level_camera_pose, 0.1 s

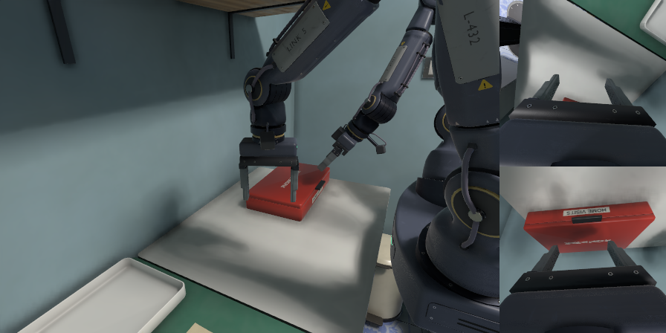R 237 315 840, -53 79 31, -49 1 -87, 95. L 31 269 527, 0 100 0, -99 0 16, 90. Base. Camera 451, -1 36 93, 100 4 0
R559579460447579531451501413095 L508567382500600500401500516090 B500500500

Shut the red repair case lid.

R559575461448580530451500413095
